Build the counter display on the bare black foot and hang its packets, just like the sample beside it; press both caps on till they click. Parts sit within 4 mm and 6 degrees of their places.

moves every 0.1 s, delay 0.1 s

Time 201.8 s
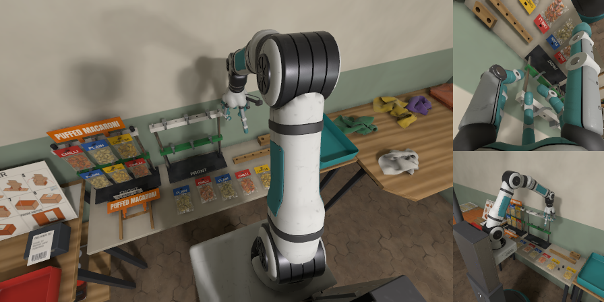C553 R510652414496599512402498482035t500474646i600467640m514520646r486520646l448483658e528542318

R547523494498509499500
R545529495498509499500
R541533495498509500500
R537537494498508500500
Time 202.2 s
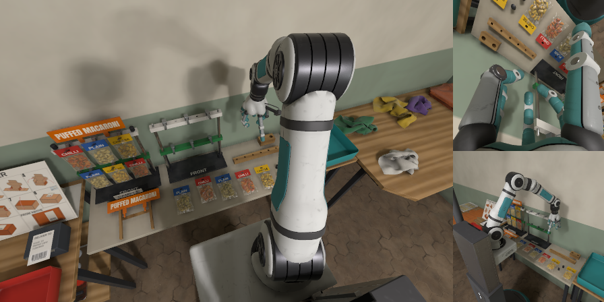C553 R531662413498600509400498495035t500474646i600467640m514520646r486520646l448483658e534544321

R534540495499508499500
R532541496499508499500
R531542496498508500500
R531542496498508500500
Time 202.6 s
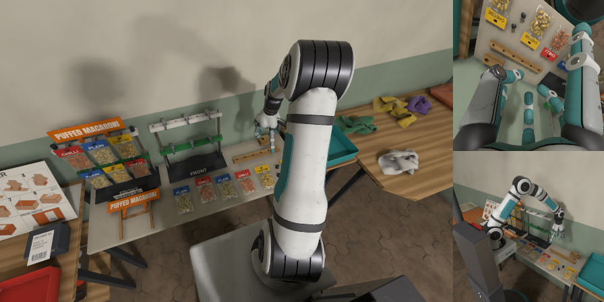C553 R548682411499600506400498509035t500474646i600467640m514520646r486520646l448483658e542553332

R531542495499508500500
R531542495499508500500
R531543496499508499500
R530543496499508499500
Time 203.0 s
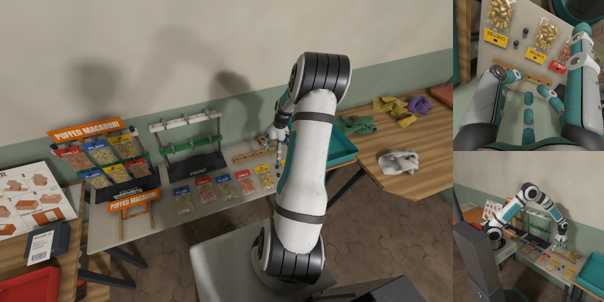C553 R561701409499600503402498522035t500474646i600467640m514520646r486520646l448483658e550564341

R530542495499508500500
R530541496498508500500
R527540497498508499500
R518535501499505499500
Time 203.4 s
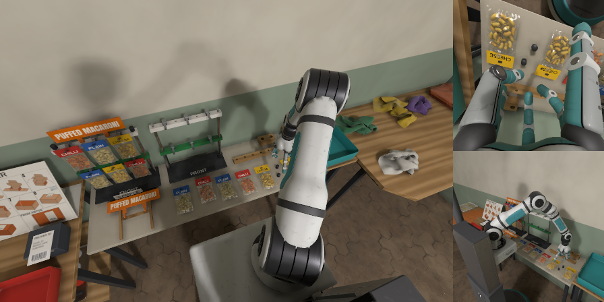C553 R573718408499600501405499532035t500474646i600467640m514520646r486520646l448483658e556575347

R508529506500503500500
R501521507
R498513505
R498505503
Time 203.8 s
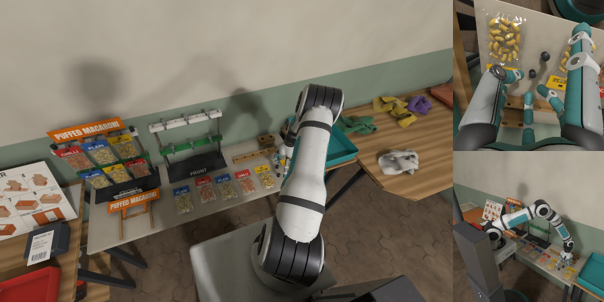C553 R578732410499600499407499537035t500474646i600467640m514520646r486520646l448483658e560587352

hold
hold
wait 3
R499499499
R498499499
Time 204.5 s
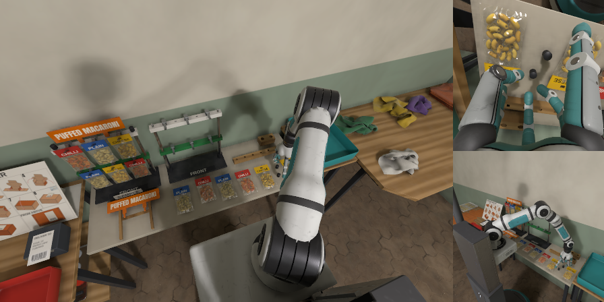C553 R577733411499600500407500537035t500474646i600467640m514520646r486520646l448483658e560589352

hold
hold
hold
Rt500503500i513496489m499498500r501498500l453485483
Rt500504500r502497500l439481472
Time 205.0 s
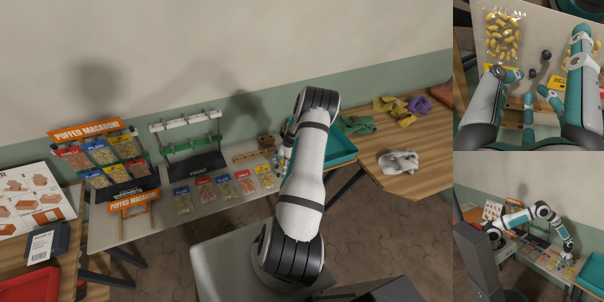C553 R577733411499600500407500537035t500474646i600467640m514520646r486520646l448483658e560589352

Rt500504500
Rt500510495i503499498m495492496r505492496l473491481
Rt500501500i502499498m500500501r500499500l489496490
Rt500505498i499500501m497496498r503496498l495498496
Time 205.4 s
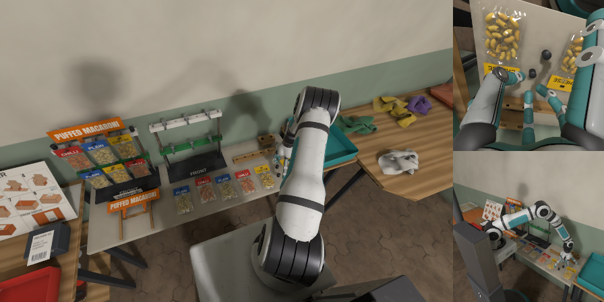C553 R577733411499600500407500537026t500479646i612464630m512517646r488517646l392465634e560589352

Rt500513493i497501502m493490494r508490494l499500499
Rt500499500i501500499m500499500r500500501l496499496
Rt500493504m503504503r496505503
hold
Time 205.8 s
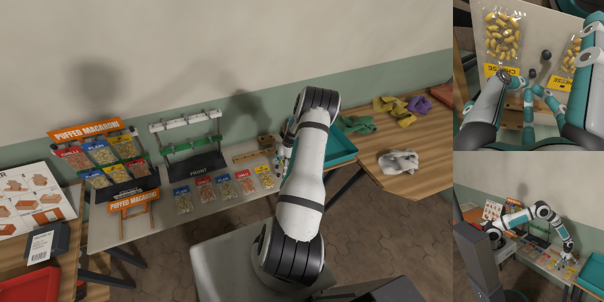C553 R577733411499600500407500537008t500489641i610464632m508510642r493510642l390464632e560589352

hold
R496507500r499502501
R493515500
R492519500
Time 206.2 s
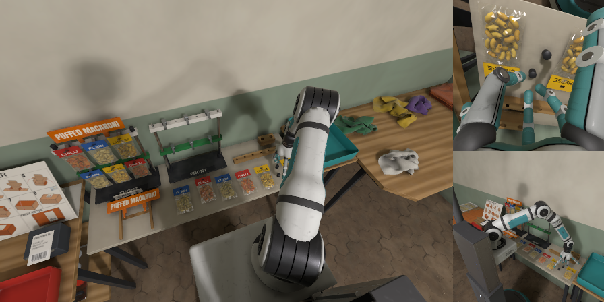C553 R576735411499600500407500537027t500478647i612464630m512517646r487517647l387464629e559590353

R493519499
R496515499
R499511499
R500509499
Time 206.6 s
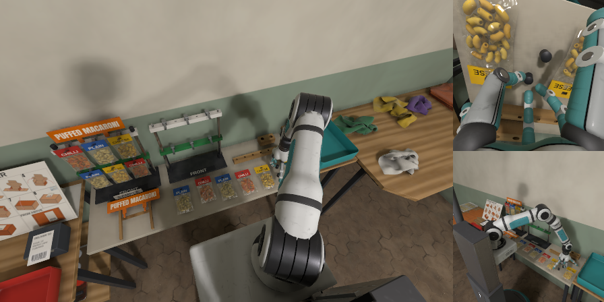C553 R574743411499600500407500537027t500478647i612464630m513517647r487518647l387464629e559596355

R500508499
hold
R499501499
hold
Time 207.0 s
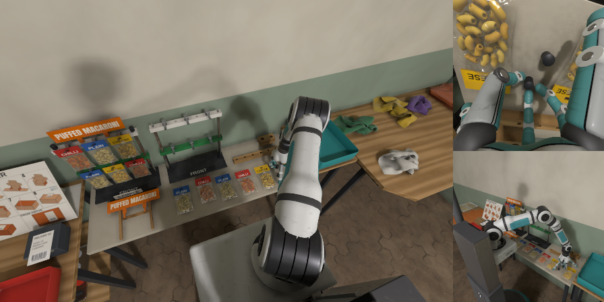C553 R574747411499600500407500537027t500478647i612464630m513517647r487518647l387464629e559600356

R500499499
Rt500503500m499499500r501498500
Rt500506500m497496500r503495500
hold
Rt500506500m497496500r504495500
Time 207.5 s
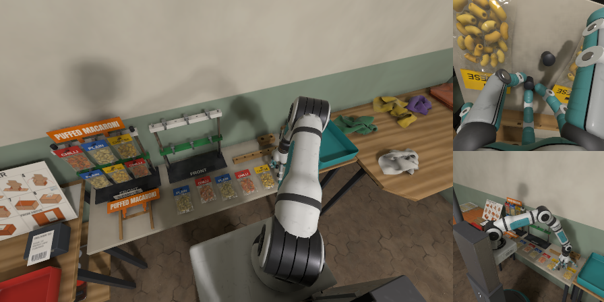C553 R574747411499600500407500537022t500482647i612464630m511515647r489515647l387464629e559600356

Rt500505500m497496500r504495500
Rt500508495m496494496r504494496l501500501
Rt500522484i496501504m488483486r512484486l504501504
Rt500526480i494502505m485480483r514481483l506502505
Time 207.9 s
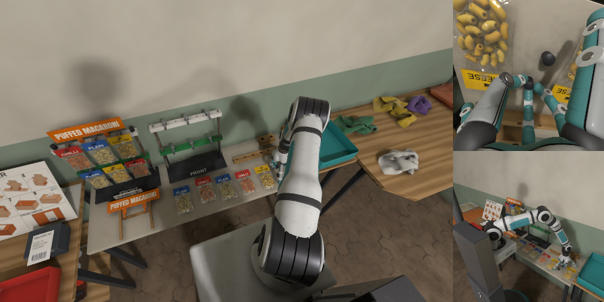C553 R574746411499600500407500537014t500485647i612464630m509513647r491512647l388464629e559600356

Rt500523484i494502505m487482486r512484487l506502505
Rt500528479i494502505m485478482r514480483l506502505
Rt500530476i494502505m484476479r516478481l506502505
Ri494502505l506502505
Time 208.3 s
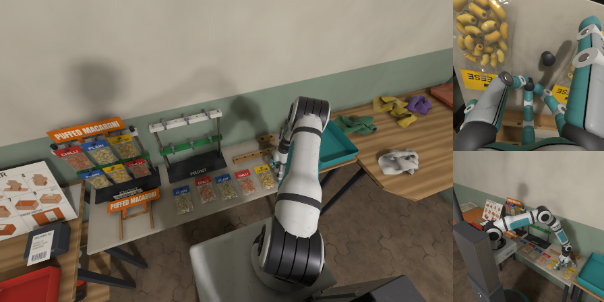C553 R574747411499600500407500537012t500487645i606466635m509512646r492511645l394466635e559600356

Ri494502504l506502504
R500497499m483475478r516478480l506502504
R500487498
R500475496i496501502l505502503
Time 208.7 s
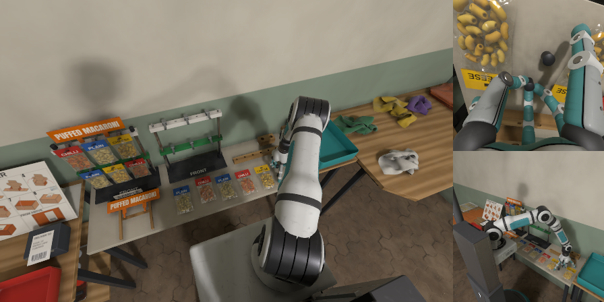C553 R574745411499600500407500537012t500487645i598468640m508513646r493511645l402468641e559598355

R502466490i495502503m484475478
R501462484500501499500
R488460489i495502503l503501502
R473459499500501500500t500533471m482472474r518475477l503501501
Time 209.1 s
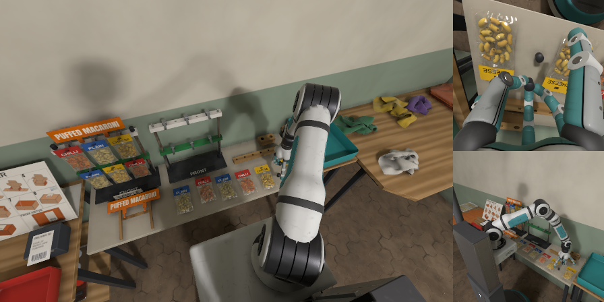C553 R572729407500600501408500538012t500487645i594470643m509512646r493511645l406470643e557582351

R465459506499502500500t500536467m480470470r520473473
R463459508t500539461m478467465r521470468
R463459508500501501500t500538462l503501501
R463460509500502501500r520470469
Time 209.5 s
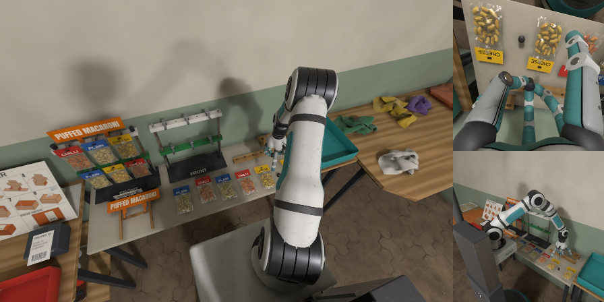C553 R557711410500600500408500540011t500488644i592471645m508513646r494511645l409471644e547569345

R463460509t500537463
R463460509500502500500
R463460508
R463460508500501501500t500536466i499500500m480467467r519471471
